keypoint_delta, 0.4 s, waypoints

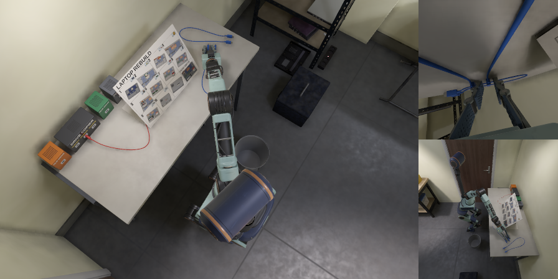R -10 1479 1048, -10 51 86, -99 0 -11, 28. Base. Camera 1501, 0 94 33, 100 0 0

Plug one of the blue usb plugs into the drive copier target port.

R500500500472502497528502503 B500500500
